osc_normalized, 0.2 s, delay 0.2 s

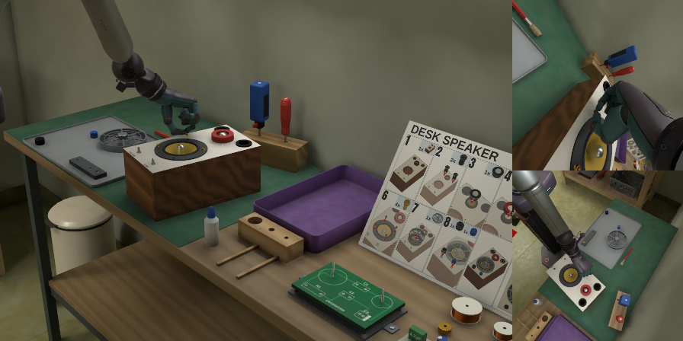R 568 -168 139, 5 -38 -92, 100 3 4, 0, tips 18 36 106, 19 54 108, 7 43 69, -10 41 61, -22 40 55. Base. Camera -424 -1495 821, 62 66 -43, 73 -68 1

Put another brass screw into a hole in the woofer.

[-0.008, -0.011, -0.003, -0.006, 0.004, 0.209, 1.00, 0.000, 0.000, 0.000, 0.000, 0.000, 0.000, 0.000, 0.000, 0.000, 0.000, 0.000, 0.000, 0.000, 0.000, 0.000, 0.000, 0.000, 0.000]
